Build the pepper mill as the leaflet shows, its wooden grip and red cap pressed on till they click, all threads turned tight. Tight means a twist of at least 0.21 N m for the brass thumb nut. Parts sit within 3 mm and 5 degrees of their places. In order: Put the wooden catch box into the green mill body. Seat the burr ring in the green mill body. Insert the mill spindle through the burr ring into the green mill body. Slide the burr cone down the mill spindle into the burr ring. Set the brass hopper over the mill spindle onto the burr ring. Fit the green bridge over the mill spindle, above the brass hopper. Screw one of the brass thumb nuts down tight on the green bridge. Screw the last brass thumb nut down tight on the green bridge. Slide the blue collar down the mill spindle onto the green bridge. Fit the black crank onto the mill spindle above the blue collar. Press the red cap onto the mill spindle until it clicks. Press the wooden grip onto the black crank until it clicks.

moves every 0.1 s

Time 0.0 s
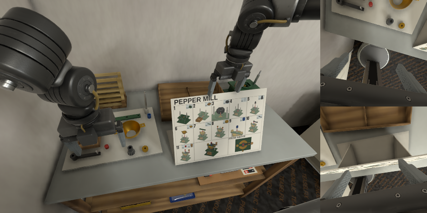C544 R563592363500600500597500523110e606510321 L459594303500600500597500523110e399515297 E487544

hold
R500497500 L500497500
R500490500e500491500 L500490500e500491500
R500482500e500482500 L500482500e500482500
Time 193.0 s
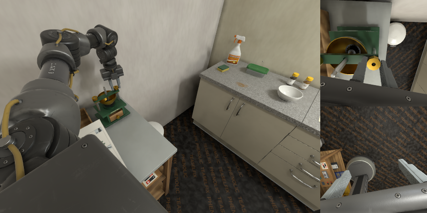C544 R647592255500600500575500433110e637511195 L435630422500600500591500542029e422548364 E542544

L499500500500558500500
L499500500500559501500
L500500500500558501500
L500500500499559500500
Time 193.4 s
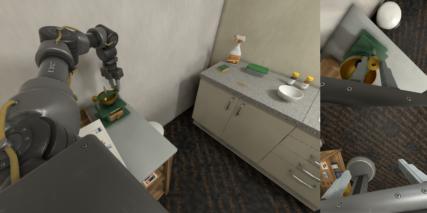C544 R647591255500600500575500433110e637511195 L435630422500600500590500457029e422546364 E542544

L500500500499559501500e502491500
L500500500500558501500
L500500500500559500500
L500500499500559500500
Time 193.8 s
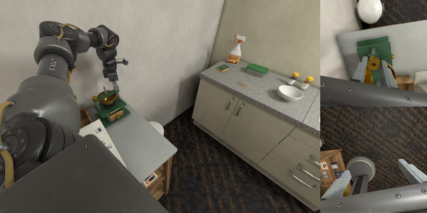C544 R647592255500600500575500433110e637511195 L435630422500600500535500406029e422544364 E542544

L500500499499558501500e500500500
L500500499499558501500
L500500499499559500500e499503500
L500500499499559500500
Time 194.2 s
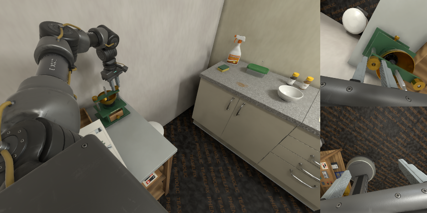C544 R647592255500600500575500433110e637511195 L435630422500600500441500419029e422544364 E542544

L500500499499559500500
L500500499499558500500e499502500
L500500499499559501500
L500500498499560501500
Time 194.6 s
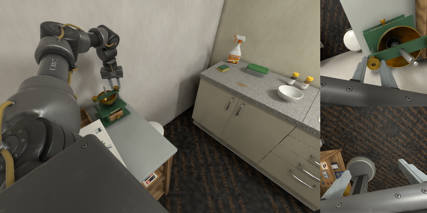C544 R647592255500600500575500433110e637511195 L435630422499600500400499495029e423544364 E542544

L500500498500559500500e500500500
L500500498500558500500
L499500498499559501500e499503500
L499500499499559501500
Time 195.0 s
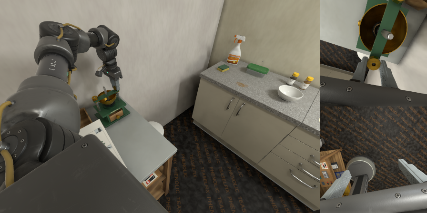C544 R647592255500600500575500433110e637511195 L435630422499600500433499574029e422544364 E542544

L499500499499559500500e500500500
L499500499500558500500
L499500499499558500500
L499500499499555500510
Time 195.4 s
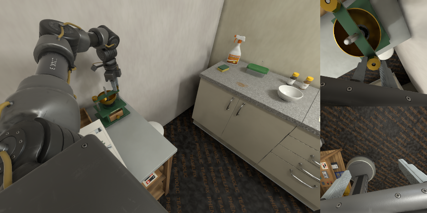C544 R647592255500600500575500433110e637511195 L435630422500600500514500599029e423543364 E542544

L499500499500534501509
L500499499500512501500
L500499500
hold
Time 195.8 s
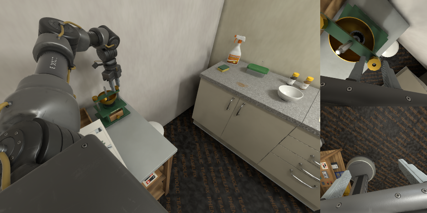C544 R647592255500600500575500433110e637511195 L435630422499600501533500594038e423541364 E542544

hold
hold
L500500500500475499500
L500500499500451499500
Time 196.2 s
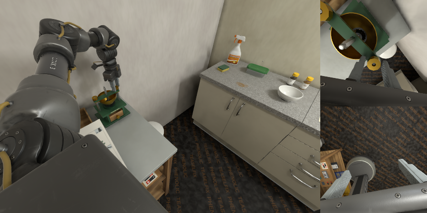C544 R647592255500600500575500433110e637511195 L435630422500600500509500600038e423542364 E542544

L500500499500442500500
L500500500501441500500
L500500500501440500500
L500500500500441500500
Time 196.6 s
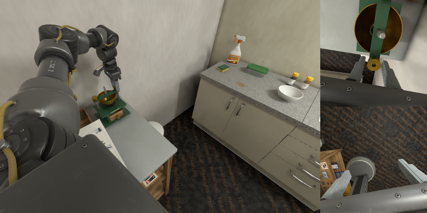C544 R647592255500600500575500433110e637511195 L435630422500600500428499570038e422545364 E542544

L500499500500441500500
L500500500500441500500
L500500500500442500500
L500500500501441500500e499500499
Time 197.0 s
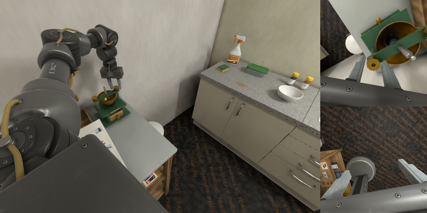C544 R647591255500600500575500433110e637511195 L435630422500600500401500489038e422548364 E542544

L500500500501441500500
L500499499500441500500e499497500
L500499499500441500500
L501500500500441500500e501500501
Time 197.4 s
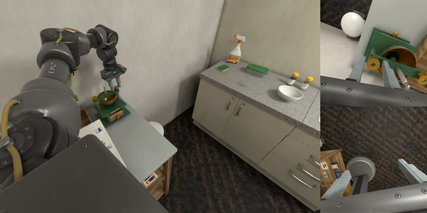C544 R647592255500600500575500433110e637511196 L435630422499600500446500416038e422548364 E542544

L500501500500442500500
L500500500501442500500e499499499
L499500499501441500500
L500499500500441500500e499497500
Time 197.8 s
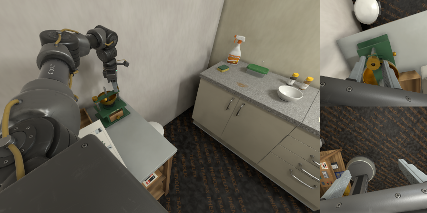C544 R647592255500600500575500433110e637511195 L435631422500600501531501405038e421549364 E542544

L500500500500442500500
L501499500500441500500e500498500
L500500500500441500500
L500500500501441500500e499501500
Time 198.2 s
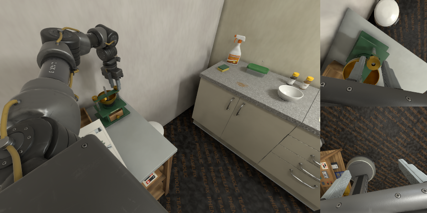C544 R647591255500600500575500433110e637511195 L435630422499600500593501464038e422548364 E542544

L499500500501441500500
L499500500501441499500e498499499
L500500499500441499500
L501499499500445500483
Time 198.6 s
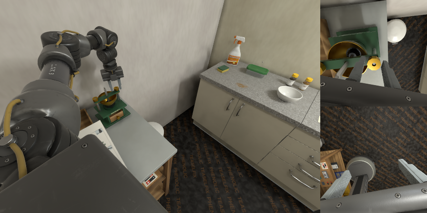C544 R647593255500600500575500433110e638512196 L435632422500600500587500548038e422550364 E542544

L500500499500466500500
L500500501500488500500
L499500500500498500500
hold
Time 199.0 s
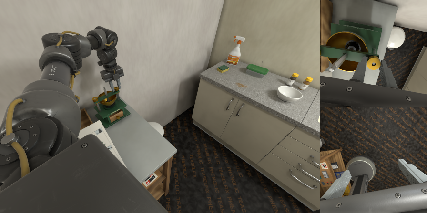C544 R647593255500600500575500433110e637512196 L435632422500600500576500566029e422551365 E542544

hold
L499500500500525500500e500494499
L499500500500550500500
L499500500500559500500
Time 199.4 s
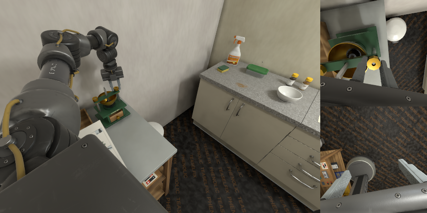C544 R647593255500600500575500433110e637512196 L435632422500600500597500524029e422549364 E542544

L499500500500558500500
L500500500500559501500
L500500500499559501500
L500500500499560500500
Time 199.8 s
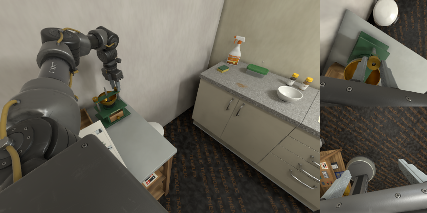C544 R647593255500600500575500433110e638512196 L435632422500600500580500440029e422548364 E542544

L500500500500559500500e500491499
L500500500500559500500
L500500499499559500500
L500500499499559501500e499499500
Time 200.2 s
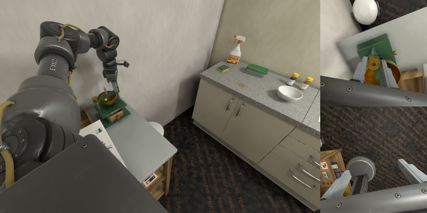C544 R647593255500600500575500433110e637511195 L435631422500600500504500400029e422544364 E542544

L500500499500559501500
L500500499499559500500e499500500
L500500499499558500500e502503501
L500500498499559500500
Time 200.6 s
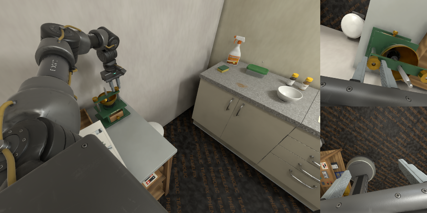C544 R647593255500600500575500433110e638512195 L435632422500600501425500434029e422545364 E542544

L500500498499559500500e499502500
L500500498499559501500
L500500498499558501500
L500500498499559501500e500499500
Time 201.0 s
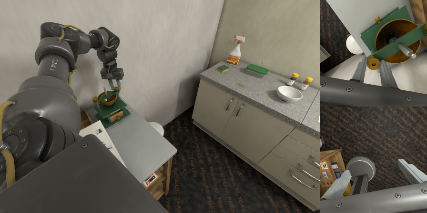C544 R647593255500600500575500433110e638512195 L435632422500600501401500516029e422544364 E542544

L500500498499559501500
L499500498499559501500e499503500
L499500498499559500500
L499500498499558500500
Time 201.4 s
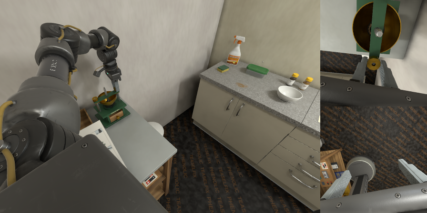C544 R647593255500600500575500433110e637512195 L435632422500600500450499587029e422545364 E542544

L499500498499559501500e500499500
L499500499499558501500
L499500499499554500510
L499500499500535500509
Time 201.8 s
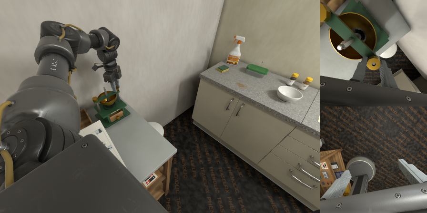C544 R647593255500600500575500433110e637512196 L435632422500600501529500596029e422544364 E542544

L499500499500513500500
hold
hold
hold
hold
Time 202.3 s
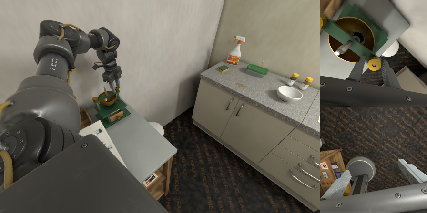C544 R647593255500600500575500433110e638512195 L435632422500600501533500594038e422543364 E542544

hold
hold
L500500500500475500500
L500500500500451500500
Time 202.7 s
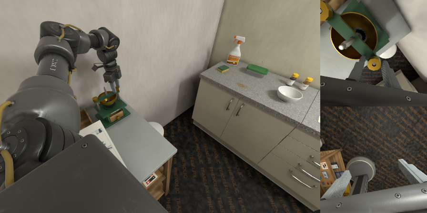C544 R647593255500600500575500433110e638512196 L435632422500600500509500600038e422544364 E542544

L500500500500442500500
L500499500500441500500
L499500499500441500500
L499500499501440500500
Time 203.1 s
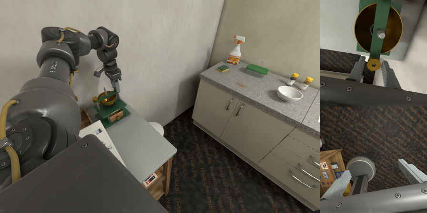C544 R647593255500600500575500433110e637512195 L435632422500600500429500570038e422547364 E542544

L500500500501441500500
L500500500500441500500e500503501
L500500500500442500500
L501499500500442500500e500500501
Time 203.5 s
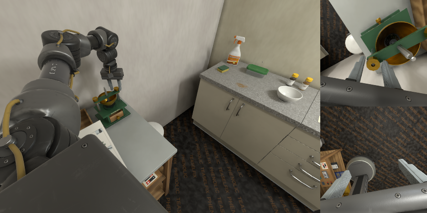C544 R647593255500600500575500433110e638512195 L435632422500600500401500489038e422549364 E542544

L500500500500441500500
L500500500501440500500e499499499
L500500499501441500500
L500499500500442500500e499499501
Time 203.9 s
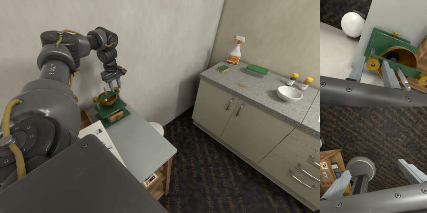C544 R647593255500600500575500433110e638512196 L435632422500600500446500416038e421549364 E542544

L500500500500441500500
L501500500500441500500e502497500
L500500500500442500500
L500499500501442500500e500499499
